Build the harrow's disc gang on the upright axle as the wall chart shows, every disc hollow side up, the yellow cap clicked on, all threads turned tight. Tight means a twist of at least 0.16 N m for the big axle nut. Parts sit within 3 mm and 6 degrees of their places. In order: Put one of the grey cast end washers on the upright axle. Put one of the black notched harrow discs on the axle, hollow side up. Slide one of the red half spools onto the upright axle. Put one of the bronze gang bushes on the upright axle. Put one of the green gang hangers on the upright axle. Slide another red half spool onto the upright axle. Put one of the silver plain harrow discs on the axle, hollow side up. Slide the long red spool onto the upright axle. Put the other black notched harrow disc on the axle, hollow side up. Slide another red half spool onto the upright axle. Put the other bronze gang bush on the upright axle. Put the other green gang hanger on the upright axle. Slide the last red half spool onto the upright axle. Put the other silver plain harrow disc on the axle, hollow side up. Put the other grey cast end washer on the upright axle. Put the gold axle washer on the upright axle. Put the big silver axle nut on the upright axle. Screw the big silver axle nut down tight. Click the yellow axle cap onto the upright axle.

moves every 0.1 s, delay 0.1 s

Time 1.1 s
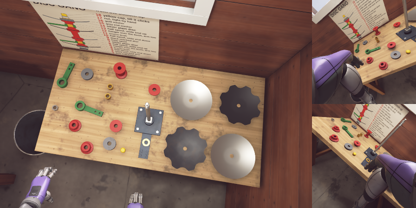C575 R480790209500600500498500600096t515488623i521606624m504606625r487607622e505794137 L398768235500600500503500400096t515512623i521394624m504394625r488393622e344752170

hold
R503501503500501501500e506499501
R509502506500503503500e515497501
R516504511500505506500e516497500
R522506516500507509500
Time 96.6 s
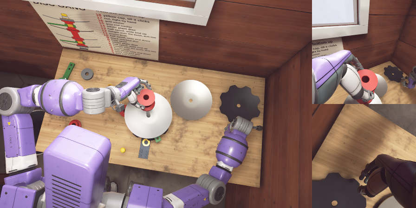C575 R604814307523574563474567430014t515532625i524562626m506561626r490540566e556759236 L494721315554582481467500405040t515491625i515418626m507455563r490457555e386702305

R506502500498504500500
R502500500
hold
hold
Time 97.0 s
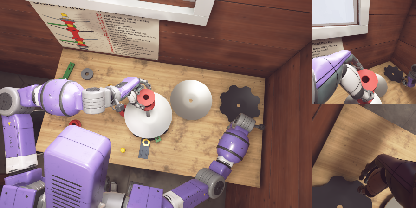C575 R605815308525576560471565430014t515532625i524562626m506561626r490540566e556759238 L494721315554582481467500405040t515491625i515418626m507455563r490457555e386702305

R500508500501500500500 L500504500
R500518501502500500500 L500511499
R500526501503500499500 L499514499
R502528502504500498500 L499515500
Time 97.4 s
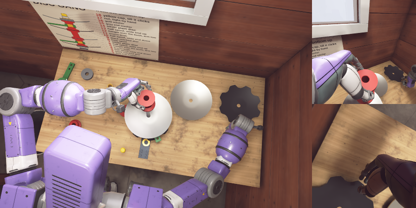C575 R605820308525574562471567431014t515532625i524562626m506561626r490540566e555760239 L494725315554582481468500405040t515491625i515418626m507455563r490457555e386704305

R503524506505500498500 L499517500
R505515511506500497500 L500520499
R506508515506500497500 L499528499
R506503516506500498500t500498500i500502500m500503500 L499536500e497521501
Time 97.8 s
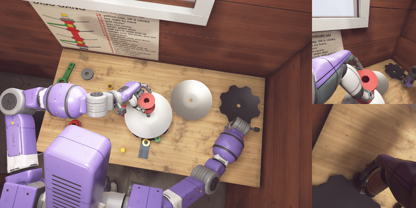C575 R607829312528568567474573437013t515532625i524562626m506559625r490540566e552762241 L494734315554582481468500405040t515491625i515418626m507455563r490457555e385709306

R506501515507500497500t500497500i500503500m500508501e497497508 L500544500e497524500
R505499513509500496500m501509501 L500547500e497527499
R504497510513500495500m501509501 L500548500e497529498
R502496507515500494500t500499500m501507501 L500548500e498529497
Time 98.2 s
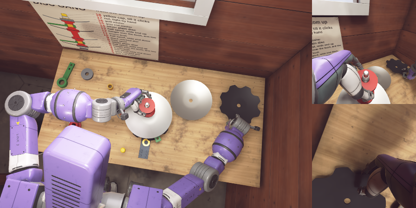C575 R610827318531557576478582448020t515529625i524565626m506563624r490540566e551763242 L494757315554582481467500405040t515491625i515418626m507455563r490457555e384723305

R502496505513500494500 L500542500e499526496
R501497503510500495500t500504500i499498499m500504501 L500536500e499522496
R500497502507500497500t500506500m500501501 L499527500e500516497
L499519500e500513497
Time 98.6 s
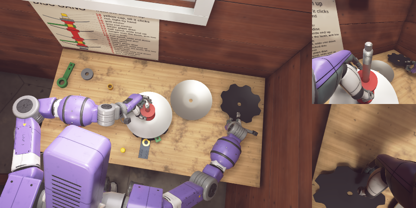C575 R610825319535544583483590460022t515531625i524567626m507568625r490540566e551766235 L494773315554582481467500405040t515491625i515418626m507455563r490457555e384732304

R501498502t500505500i500498500 L499512500e500508498
Rt500505500 L500509500t502478497i502521497e500504499
L500505500t501493500i501507500e500503499
R500499500500500500500t500504500 L500501499t500501500i500499500
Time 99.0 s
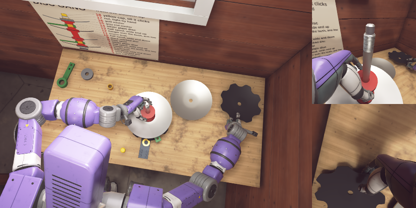C575 R610825320535542584484591461016t515538625i524568626m507568626r490540566e551767234 L494778315554582481467500405041t515492625i515418625m507455563r490457555e384737303

Rt500505500 Lt500501500
Lt500501500i500498500
Rt500507497i499492498m499494498r500500499 Lt500502500i500498500
Rt502518491i498485495m499488495r500500497 Lt500505500i500493500m500501502r500501502
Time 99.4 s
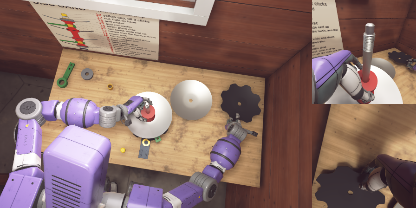C575 R610825320535542584484591461010t515543624i524568626m507568626r490540566e551767235 L494778315554582481468500405044t515494625i515415626m507455563r490457555e384737303

Rt504528483i497480493m499483492 Lt500509500i500490500m500501505r500501505
Rt504526484i497482493m499485493r500500497 Lt500506500i500492500m500502507r500503506
Rr500500497 L499501500m500501507r500502506
Rt503523486r500500497 Lm500500506r500501505
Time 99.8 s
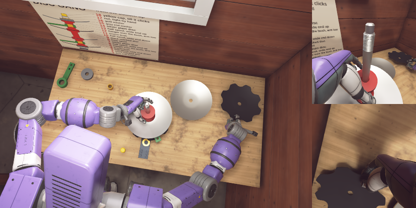C575 R611825320535542584484591461000t516550621i523563625m506562623r490540563e551767235 L494779315554582481467500405055t515502625i515405626m507457569r490459561e384737303

Rr500500497 Lr500500504
Rr500500497
Lm500500501
Rr500501497 Lr500500501
